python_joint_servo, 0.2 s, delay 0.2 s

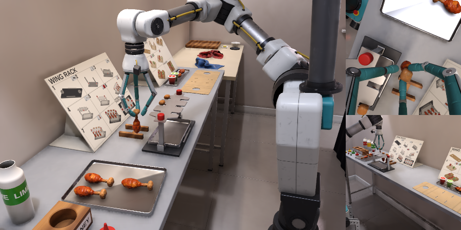R joints 133 28 -106 109 119 -82 69, 548 -40 1004, 0 1 -100, 100 10 0, 23, tips 0 -17 198, 16 8 199, -17 9 199. Torso joints 243. Base. Camera 70 685 1399, 39 -82 -43, -90 -43 0
arm.servo_j([2.322, 0.490, -1.845, 1.899, 2.085, -1.437, 1.201])
arm.gripper.move(0.023)
arm.move_thumb(0.000, -0.017, 0.198)
arm.move_index(0.016, 0.008, 0.199)
arm.move_middle(-0.017, 0.009, 0.199)
torso.move(0.243)
base.move(0.000, 0.000, 0.000)

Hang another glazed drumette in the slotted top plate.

arm.servo_j([2.348, 0.648, -1.864, 2.003, 2.068, -1.478, 1.182])
arm.gripper.move(0.009)
arm.move_index(0.012, 0.007, 0.198)
arm.move_middle(-0.013, 0.008, 0.198)
